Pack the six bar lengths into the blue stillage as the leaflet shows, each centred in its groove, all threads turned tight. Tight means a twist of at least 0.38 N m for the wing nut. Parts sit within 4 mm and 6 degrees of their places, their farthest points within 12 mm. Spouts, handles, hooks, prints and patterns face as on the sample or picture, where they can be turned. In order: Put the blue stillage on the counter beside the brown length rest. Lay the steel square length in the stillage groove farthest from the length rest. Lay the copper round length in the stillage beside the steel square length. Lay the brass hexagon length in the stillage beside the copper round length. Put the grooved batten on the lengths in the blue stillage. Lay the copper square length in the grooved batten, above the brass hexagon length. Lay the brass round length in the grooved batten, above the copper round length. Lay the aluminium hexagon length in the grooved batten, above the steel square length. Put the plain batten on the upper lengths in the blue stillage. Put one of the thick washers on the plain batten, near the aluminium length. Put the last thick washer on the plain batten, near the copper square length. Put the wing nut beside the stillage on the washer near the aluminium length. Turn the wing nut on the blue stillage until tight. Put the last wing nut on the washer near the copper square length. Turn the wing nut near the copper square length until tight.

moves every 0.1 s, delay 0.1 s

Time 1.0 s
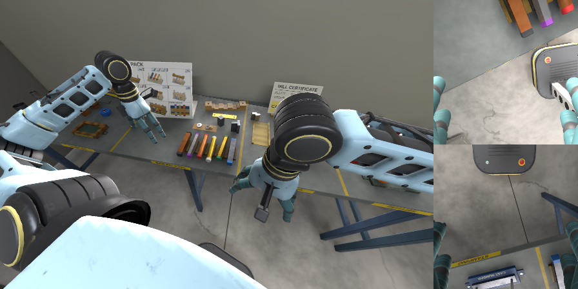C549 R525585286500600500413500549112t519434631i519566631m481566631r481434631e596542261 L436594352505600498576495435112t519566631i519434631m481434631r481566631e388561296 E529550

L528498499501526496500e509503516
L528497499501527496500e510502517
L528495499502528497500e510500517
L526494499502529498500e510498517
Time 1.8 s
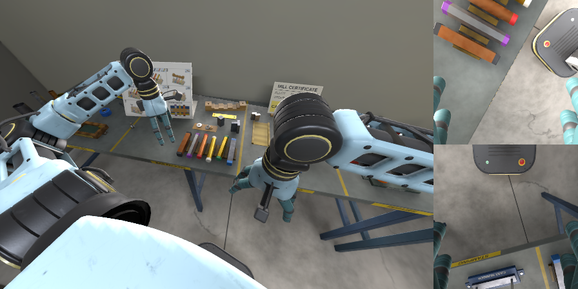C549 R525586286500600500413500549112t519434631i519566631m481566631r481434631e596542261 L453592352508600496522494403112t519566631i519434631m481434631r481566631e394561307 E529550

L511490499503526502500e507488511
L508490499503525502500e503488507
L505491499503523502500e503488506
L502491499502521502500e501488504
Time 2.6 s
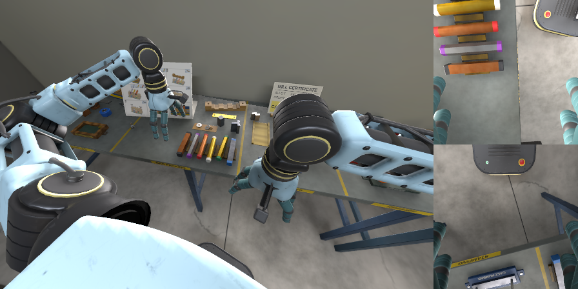C549 R525586286500600500413500549112t519434631i519566631m481566631r481434631e596543261 L458586353502600499468500405112t519566631i519434631m481434631r481566631e396554311 E529550

L497495498501511501500e499494499
L498496499500509501500e500496501
L498497499500507501500
L498498499500505501500
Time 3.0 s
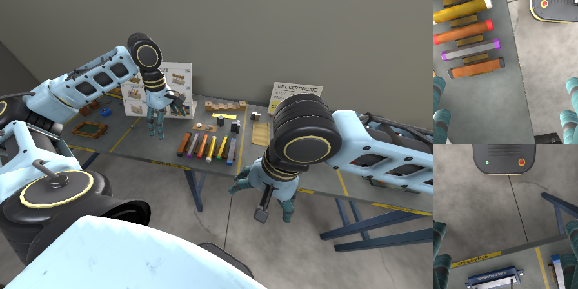C549 R525586286500600500413500549112t519434631i519566631m481566631r481434631e596542261 L457585353501600500455500411112t519566631i519434631m481434631r481566631e396552311 E529550

hold
hold
L500499498500501500500
hold
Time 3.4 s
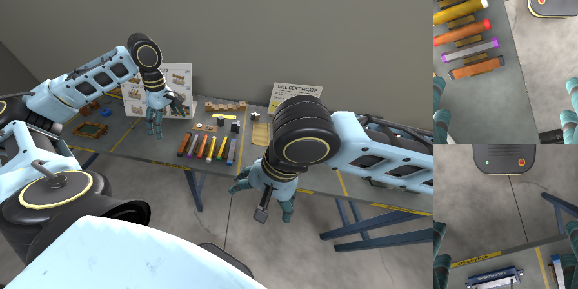C549 R525586286500600500413500549112t519434631i519566631m481566631r481434631e596543261 L456585353500600500451500413112t519566631i519434631m481434631r481566631e396551311 E529550

hold
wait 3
L501498498
L501498497
hold
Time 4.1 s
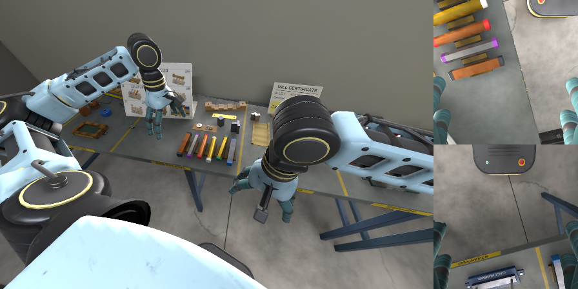C549 R525586286500600500413500549112t519434631i519566631m481566631r481434631e596543261 L456585353500600500450500413112t519566631i519434631m481434631r481566631e396551311 E529550

hold
hold
hold
B500502500
B501506500
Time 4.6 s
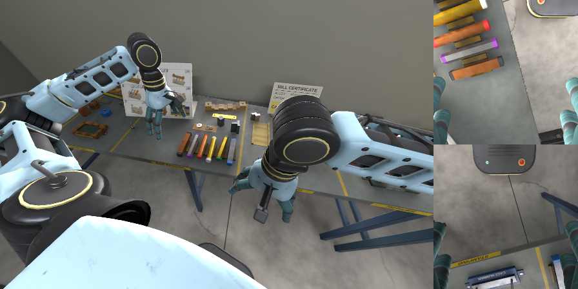C549 R525586286500600500413500549112t519434631i519566631m481566631r481434631e596543261 L456585352500600500450500413112t519566631i519434631m481434631r481566631e396551311 E529550

B501512500
B502516500
B502521500
B503525500
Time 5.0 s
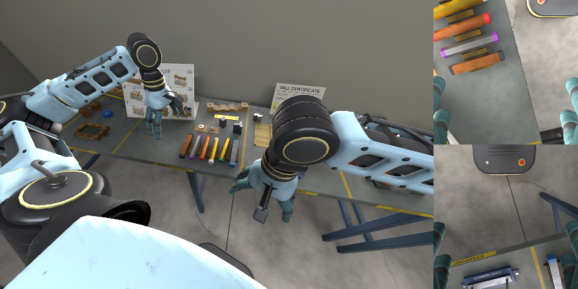C549 R525586286500600500413500549112t519434631i519566631m481566631r481434631e597543261 L456585353500600500450500413112t519566631i519434631m481434631r481566631e396551310 E529550

B503529500
B504533500
B504537500
B505541500
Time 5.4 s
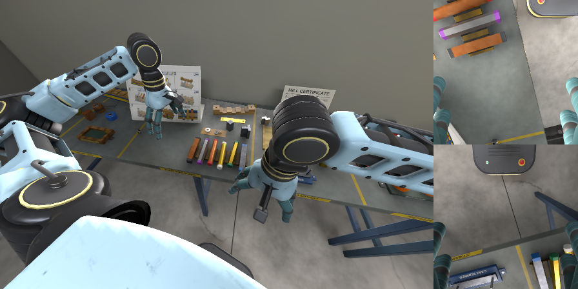C549 R525586286500600500413500549112t519434631i519566631m481566631r481434631e597543260 L456585353500600500450500413112t519566631i519434631m481434631r481566631e397551310 E529550

B505544500
B505548500
B505551500
B506554500
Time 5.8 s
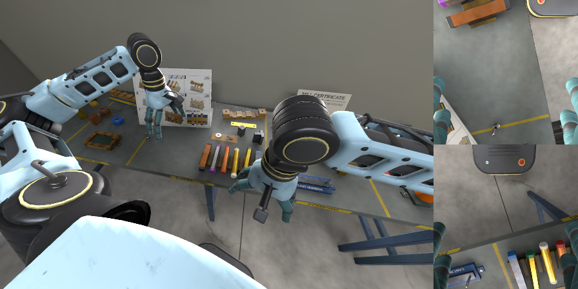C549 R525586286500600500413500549112t519434631i519566631m481566631r481434631e598543259 L456585352500600500450500413112t519566631i519434631m481434631r481566631e398551309 E529550

B507556500
B507559500
B507562500
B507564500
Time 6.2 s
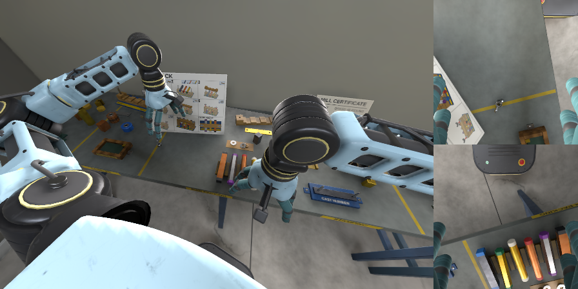C549 R525586286500600500413500549112t519434631i519566631m481566631r481434631e598543259 L456585353500600500450500413112t519566631i519434631m481434631r481566631e398551309 E529550

B507565500
B507566500
B507568500
B508569500
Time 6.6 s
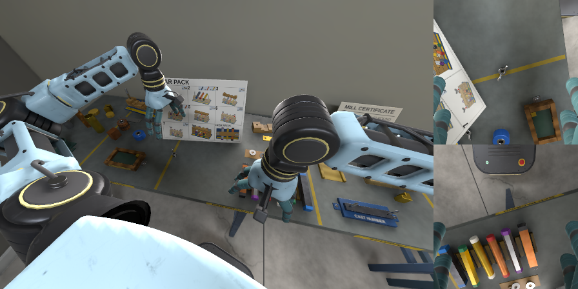C549 R525586286500600500413500549112t519434631i519566631m481566631r481434631e599543259 L456585352500600500450500413112t519566631i519434631m481434631r481566631e399551309 E529550

B508569500
B508569500
B507569500
B508568500
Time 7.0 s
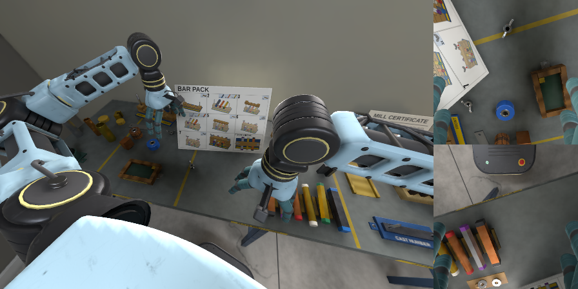C550 R525586286500600500413500549112t519434631i519566631m481566631r481434631e599543259 L456585352500600500450500413112t519566631i519434631m481434631r481566631e399551308 E529550

B508567500
B507567500
B507566500
B507564500
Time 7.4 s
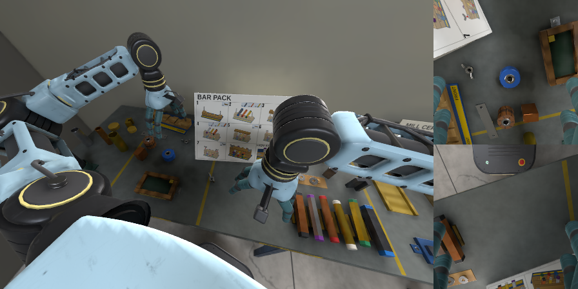C550 R525586286500600500413500549112t519434631i519566631m481566631r481434631e599543259 L456585352500600500450500413112t519566631i519434631m481434631r481566631e399551309 E529550

B507561500
B506559500
B506557500
B506555500
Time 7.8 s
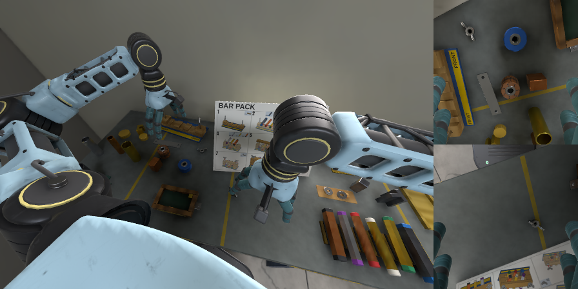C550 R525586286500600500413500549112t519434631i519566631m481566631r481434631e599543259 L456585352500600500450500413112t519566631i519434631m481434631r481566631e399551309 E529550

B506551500
B506548500
B505545500
B504541500
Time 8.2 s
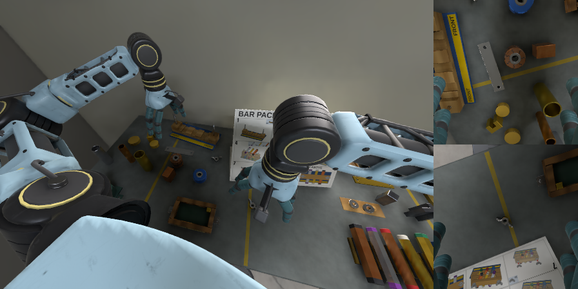C550 R525586286500600500413500549112t519434631i519566631m481566631r481434631e599543259 L456585352500600500450500413112t519566631i519434631m481434631r481566631e398551309 E529550

B504537500
B504533500
B504530500
B503525500
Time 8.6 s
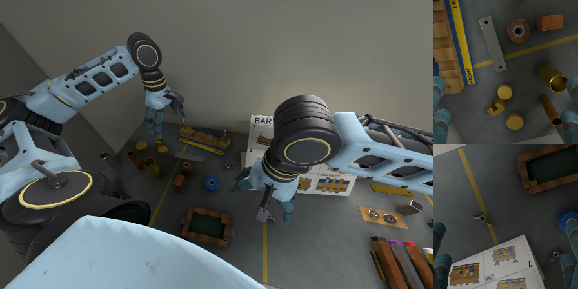C550 R525586286500600500413500549112t519434631i519566631m481566631r481434631e598543260 L456585352500600500450500413112t519566631i519434631m481434631r481566631e398551310 E529550

B502521500
B501516500
B501512500
B501507500
